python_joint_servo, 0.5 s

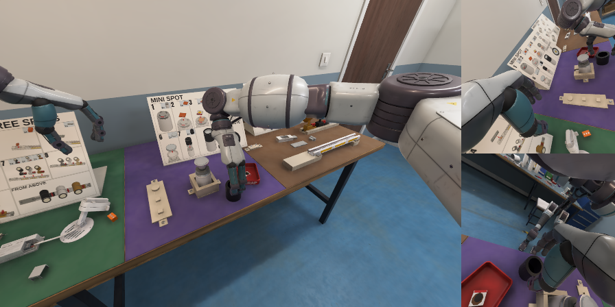R joints 133 31 -101 90 -52 104 58, 668 -100 877, -1 0 -100, -100 -3 1, 67, tips 22 14 153, 34 101 155, 9 101 155. L joints 150 69 -101 107 101 -62 4, 728 314 1035, -1 0 -100, -81 58 0, 55, tips 22 -20 153, 33 -95 155, 9 -95 155. Torso joints 293. Base. Camera 261 -16 1261, 82 -15 -56, -18 -98 0
right.servo_j([2.328, 0.539, -1.771, 1.570, -0.907, 1.810, 1.014])
right.gripper.move(0.067)
right.move_thumb(0.022, 0.014, 0.153)
right.move_index(0.034, 0.101, 0.155)
right.move_middle(0.009, 0.101, 0.155)
left.servo_j([2.626, 1.197, -1.763, 1.872, 1.755, -1.087, 0.061])
left.gripper.move(0.055)
left.move_thumb(0.022, -0.020, 0.153)
left.move_index(0.033, -0.095, 0.155)
left.move_middle(0.009, -0.095, 0.155)
torso.move(0.293)
base.move(0.000, 0.000, 0.000)

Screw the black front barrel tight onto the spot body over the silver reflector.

right.servo_j([2.290, 0.537, -1.781, 1.567, -0.941, 1.782, 0.999])
right.gripper.move(0.059)
right.move_thumb(0.022, 0.018, 0.153)
right.move_index(0.034, 0.098, 0.155)
right.move_middle(0.009, 0.097, 0.155)
left.move_index(0.034, -0.096, 0.154)
left.move_middle(0.009, -0.096, 0.154)
